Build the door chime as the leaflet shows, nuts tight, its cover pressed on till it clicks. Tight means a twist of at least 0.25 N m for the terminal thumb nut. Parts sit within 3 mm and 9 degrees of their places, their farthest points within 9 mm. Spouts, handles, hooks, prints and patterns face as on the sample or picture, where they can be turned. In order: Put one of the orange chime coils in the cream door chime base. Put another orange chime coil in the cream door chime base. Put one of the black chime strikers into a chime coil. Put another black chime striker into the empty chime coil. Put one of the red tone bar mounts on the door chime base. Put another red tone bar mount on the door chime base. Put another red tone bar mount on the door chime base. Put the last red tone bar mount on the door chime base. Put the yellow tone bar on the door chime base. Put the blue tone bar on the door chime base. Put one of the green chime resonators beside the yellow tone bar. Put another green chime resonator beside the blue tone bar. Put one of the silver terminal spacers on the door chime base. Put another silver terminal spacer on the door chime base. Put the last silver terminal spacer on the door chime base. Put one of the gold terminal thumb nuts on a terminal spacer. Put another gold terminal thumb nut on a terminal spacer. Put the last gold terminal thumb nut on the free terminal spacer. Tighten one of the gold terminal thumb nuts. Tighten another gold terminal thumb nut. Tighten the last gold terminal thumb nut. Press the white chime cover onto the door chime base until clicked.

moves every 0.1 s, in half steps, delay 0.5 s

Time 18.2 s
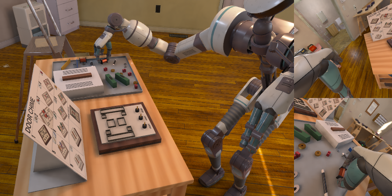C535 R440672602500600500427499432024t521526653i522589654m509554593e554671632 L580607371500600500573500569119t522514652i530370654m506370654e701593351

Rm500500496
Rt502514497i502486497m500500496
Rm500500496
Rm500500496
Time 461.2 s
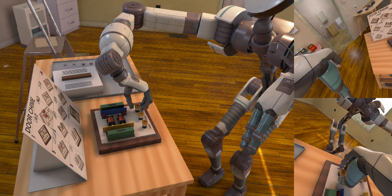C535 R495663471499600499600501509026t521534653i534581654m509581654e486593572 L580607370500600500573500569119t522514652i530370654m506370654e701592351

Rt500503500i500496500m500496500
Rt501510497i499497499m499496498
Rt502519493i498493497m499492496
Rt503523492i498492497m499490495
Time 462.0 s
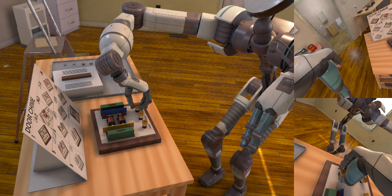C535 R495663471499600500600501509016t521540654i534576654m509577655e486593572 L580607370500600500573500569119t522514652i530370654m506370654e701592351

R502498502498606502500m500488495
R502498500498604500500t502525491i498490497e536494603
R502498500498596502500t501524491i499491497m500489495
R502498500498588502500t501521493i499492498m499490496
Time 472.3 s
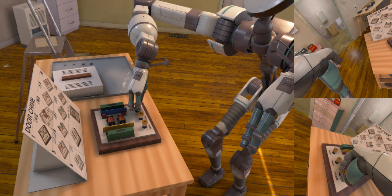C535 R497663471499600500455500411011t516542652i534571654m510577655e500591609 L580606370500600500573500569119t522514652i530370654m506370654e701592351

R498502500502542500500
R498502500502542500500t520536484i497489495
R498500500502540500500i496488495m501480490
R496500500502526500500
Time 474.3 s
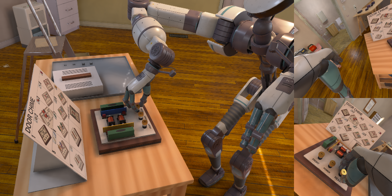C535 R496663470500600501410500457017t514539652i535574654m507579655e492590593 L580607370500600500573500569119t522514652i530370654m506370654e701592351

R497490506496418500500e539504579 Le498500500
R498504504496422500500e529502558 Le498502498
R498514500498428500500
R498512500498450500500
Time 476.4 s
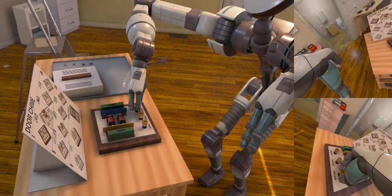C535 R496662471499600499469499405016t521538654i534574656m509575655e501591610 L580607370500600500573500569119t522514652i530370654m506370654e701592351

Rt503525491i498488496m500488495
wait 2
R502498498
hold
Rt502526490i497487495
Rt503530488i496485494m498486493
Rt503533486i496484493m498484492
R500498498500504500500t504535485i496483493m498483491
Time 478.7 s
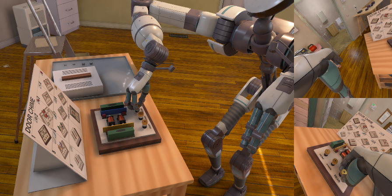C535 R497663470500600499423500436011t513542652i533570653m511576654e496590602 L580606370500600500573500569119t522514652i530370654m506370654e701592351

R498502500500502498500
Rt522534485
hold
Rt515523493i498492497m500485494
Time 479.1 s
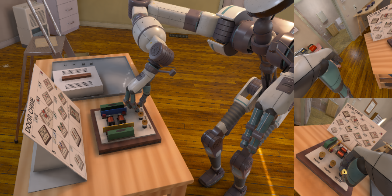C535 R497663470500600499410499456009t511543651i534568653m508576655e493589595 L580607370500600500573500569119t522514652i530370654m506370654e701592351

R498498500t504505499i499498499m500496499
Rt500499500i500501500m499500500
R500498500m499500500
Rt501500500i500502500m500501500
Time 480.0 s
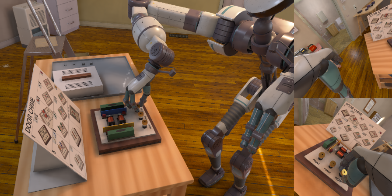C535 R497663470500600500410500457013t510540651i534569653m508578655e493589593 L580607370500600500573500569119t522514652i530370654m506370654e701592351

Ri499503501m501499500
Rt502501501m501498500
hold
Rt501501500m500499500
hold
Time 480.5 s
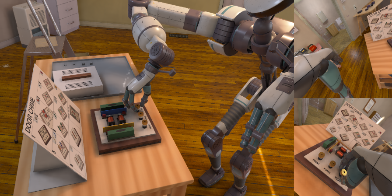C535 R497663470501600500410500457026t516535652i535578654m508583654e493588593 L580607370500600500573500569119t522514652i530370654m506370654e701592351

hold
hold
R500502500
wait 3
R498480504t500498500i500502500m500502500
R489460509500496500500t500496500i500504500m500504500
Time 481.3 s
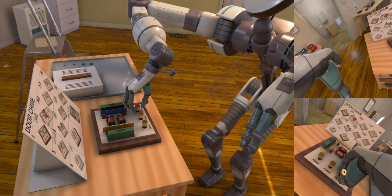C535 R497663470501600500410500457027t521534653i534582655m509582654e493588593 L580607370500600500573500569119t522514652i530370654m506370654e701592351

R469450520500484500500e524486551 Le500500498
R447452536500474500500e537496577
R431462550500466500500e547510592 Le498500498
R423470555498462500500e553518595
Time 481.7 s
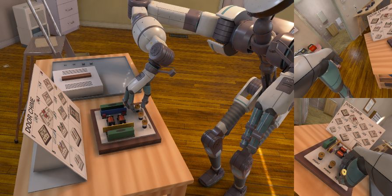C535 R497663470501600500410500457027t521534653i534582655m509582654e493589593 L580607370500600500573500569119t522514652i530370654m506370654e701592351

R420482557498462498500e550526585
R419480554498462500500e546520570
R421486555500460500500
R421490555500460500500
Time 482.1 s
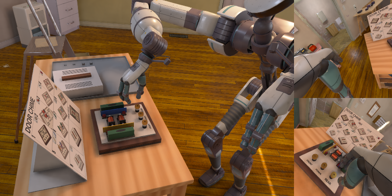C535 R489652475500600500416500445034t521531653i534585655m509586654e497587603 L580606370500600500573500569119t522514652i530370654m506370654e702592351

R421492555500460500500
R420494557500462500500
R420494557498462502500
R420496557498460502500
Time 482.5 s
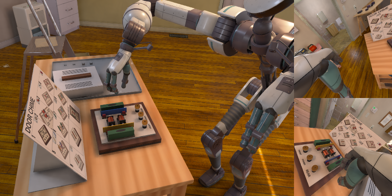C535 R472648487500600500435500424035t521531653i534585655m509586654e507591620 L580606370500600500573500569119t522514652i530370654m506370654e701592351

R421498555500460500500
R421500553502460500500e483490478
R421502553500460502500e477488471
R421502555500460502500e474490463
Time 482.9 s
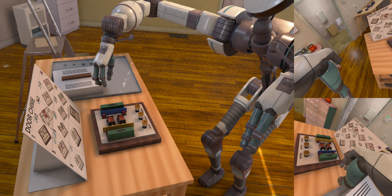C535 R455646499500600500459500409035t521531653i534585655m509586654e512594626 L580607370500600500573500569119t522514652i530370654m506370654e701592351

R420506557500460500500e468494452
R421506555502462500500e462494445
R421510553502462502500e459494437
R427516549502464502500e460494433
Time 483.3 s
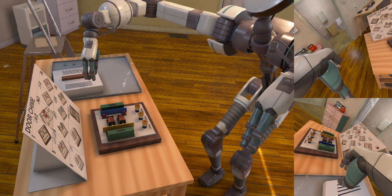C535 R438646511500600500487500401035t521531653i534585655m509586654e511594625 L580606370500600500573500569119t522514652i530370654m506370654e701592351

R443524539502472500500
R463528526502482500500
R482522512
R496508503504496502500
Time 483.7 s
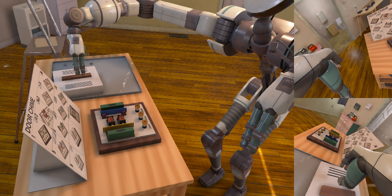C535 R422647523500600499515499401035t521530653i534585655m509586654e504592616 L580607370500600500573500569119t522514652i530370654m506370654e701592351

hold
hold
R510510503
R517520508502500500500
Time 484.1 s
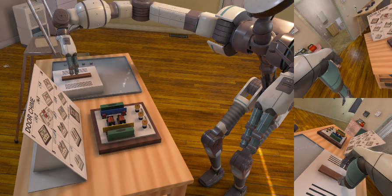C535 R411652530500600498533498406035t521530653i534585655m509586654e497593604 L580607370500600500573500569119t522514652i530370654m506370654e701592351

R517524508
R511524505
R508524501
R502522500
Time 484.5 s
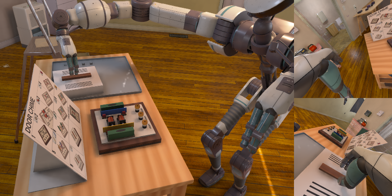C535 R411652530499600499534500406035t521530653i534585655m509586654e497593603 L580607370500600500573500569119t522514652i530370654m506370654e701592351

R500516500
R500512500
hold
hold
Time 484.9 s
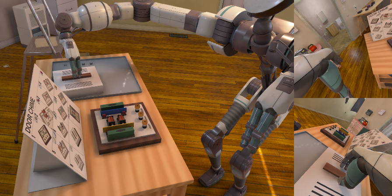C535 R414657532499600500534501406035t521530653i534585655m509586654e499594607 L580606370500600500573500569119t522514652i530370654m506370654e701592351

Rt501500500
hold
Rt501504500i500498500m500498500
Rt500506500i500495500m500495500
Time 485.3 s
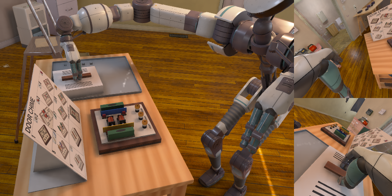C535 R414661531499600500534500406035t521531653i534585655m509586654e499595607 L580607370500600500573500569119t522514652i530370654m506370654e701592351

Ri500495500
Rt500505500i500494500m500495500
Rt500505500i500494500m500495500
Rt500500499i500494500m500495500
Rt501514496i499494498m500494498
Rt503528490i498488495m499489494
Rt505540484i497483493m499484492
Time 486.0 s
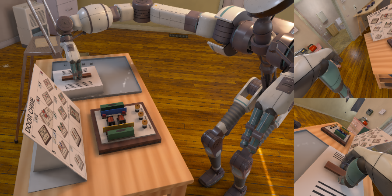C535 R414661531499600500534501406027t521535654i534582655m509582655e499595607 L580607370500600500573500569119t522514652i530370654m506370654e701592351

Rt505538485
Ri497482494
hold
hold
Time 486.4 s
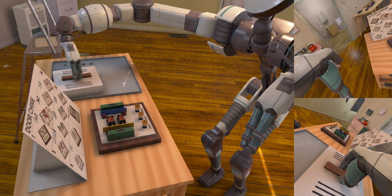C535 R414660531499600500534501406022t521535653i534578655m509578655e499595607 L580607370500600500573500569119t522514652i530370654m506370654e701592351

R500484500
R502468498
R511450495
R521440491e508480515
R541432479e513478524
R557430465e519480525
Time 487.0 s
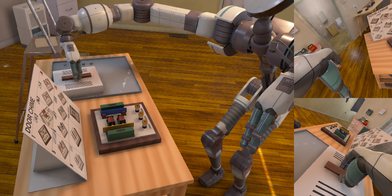C535 R414661532499600500534500406020t521538653i533578655m510578654e499596607 L580607370500600500573500569119t522514652i530370654m506370654e701592351

R569438450e517488526
R574446439500502498500e514490520
R575456433e508494513
R575464429e509490509
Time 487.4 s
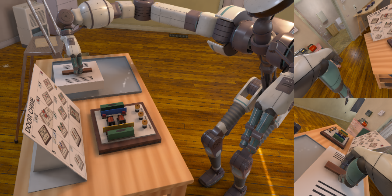C535 R417650530499600500534501406020t521538653i533578655m510578654e500593609 L580606370500600500573500569119t522514652i530370654m506370654e701592351

R576472425498502500500
R576476423
R574480420
R573486418500502498500e490490483
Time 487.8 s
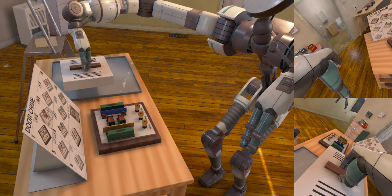C535 R432638519499600501533501406020t521538653i533578655m510578654e503590614 L580606370500600500573500569119t522514652i530370654m506370654e701592351

R569490416e489484478
R567492414498502500500e485484472
R567496412498502500500e482486466
R565500411e479482457
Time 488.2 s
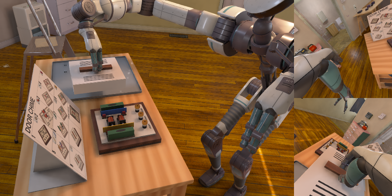C535 R448632503499600501532501405020t521538653i533578655m510578654e504588615 L580607370500600500573500569119t522514652i530370654m506370654e701592351

R562504409498502500500e478484453
R560510409e476486447
R554516408498502500500e475482439
R545522413t504536486i498481493m498483492
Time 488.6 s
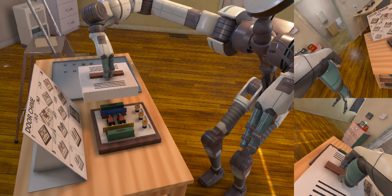C535 R462631485499600501530501405020t521538653i533578655m510578654e501586610 L580607370500600500573500569119t522514652i530370654m506370654e701592351

R533528428498502500500
R521534446
R508536471
R499534490
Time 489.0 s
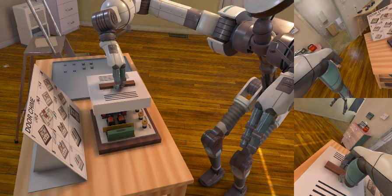C535 R476632466499600501529501404020t521538653i533578655m510578654e496582599 L580607370500600500573500569119t522514652i530370654m506370654e701592351

R498520500
Re500496498
hold
hold
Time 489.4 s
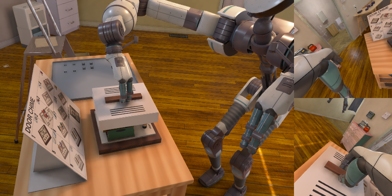C535 R482638452499600500528501404020t521538653i533578655m508578654e492581588 L580607370500600500573500569119t522514652i530370654m506370654e701592351

R500514502500498498500
R500530502498496498500
R500540502
R500540500
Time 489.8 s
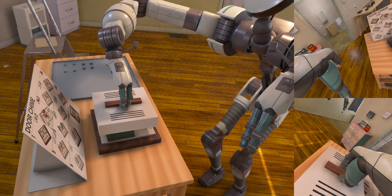C535 R482642451499600500528500404020t521538653i533578655m508578654e491582586 L580606370500600500573500569119t522514652i530370654m506370654e701592351

R500536500e499506496
R500528500
R500518500500500500500
R500516500
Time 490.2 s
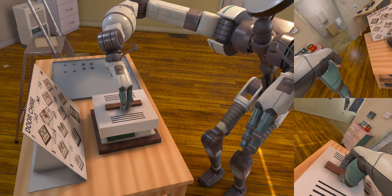C535 R482646451500600499530499405020t521538653i533578655m508578654e491583586 L580607370500600500573500569119t522514652i530370654m506370654e701592351

hold
hold
hold
R502512500
